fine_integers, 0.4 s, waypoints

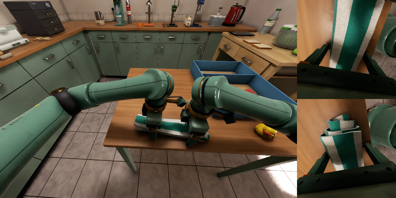R 430 -144 18, 0 0 -100, -100 9 0, 97. L 443 -11 23, -1 -2 -100, -99 11 1, 97. Base. Head 3 46. Camera 231 4 396, 70 4 -72, 5 -100 0
42998,-14379,1775,21215,-23125,-52,9698,44317,-1086,2300,20845,-23192,123,9685,0,0,0,523,7981

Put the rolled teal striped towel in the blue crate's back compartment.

43011,-14389,1814,21234,-23147,-17,9398,44310,-1097,2319,20900,-23208,109,9226,-17,5,0,531,7982
